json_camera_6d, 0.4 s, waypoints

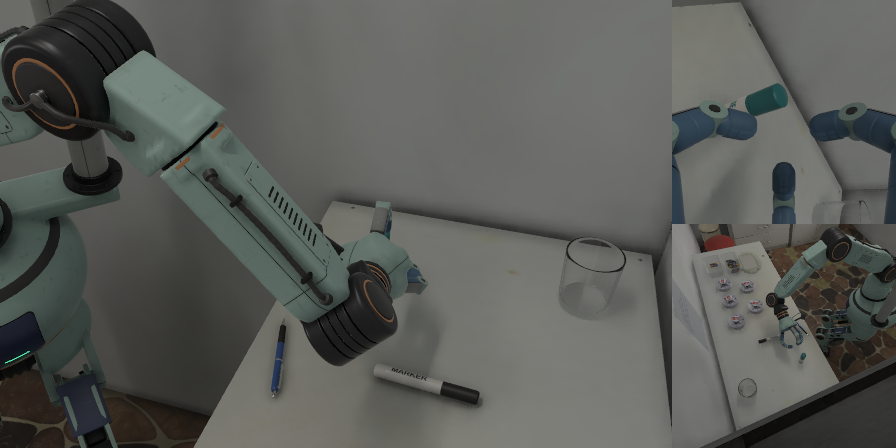R 65 30 912, 20 -27 94, 88 -37 -30, 41, tips 0 -29 133, 25 14 132, -25 14 132. Camera 671, 0 -81 -59
{"arm": {"position": [0.065, 0.030, 0.912], "rotation": [-0.432, -0.888, -0.159, 0.879, -0.374, -0.296], "gripper": 0.041, "thumb": [0.000, -0.029, 0.133], "index": [0.025, 0.014, 0.132], "middle": [-0.025, 0.014, 0.132]}}

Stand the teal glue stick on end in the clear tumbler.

{"arm": {"position": [0.069, 0.010, 0.976], "rotation": [-0.431, -0.888, -0.158, 0.879, -0.374, -0.296], "gripper": 0.043, "thumb": [0.000, -0.030, 0.133], "index": [0.025, 0.014, 0.132], "middle": [-0.025, 0.014, 0.132]}}
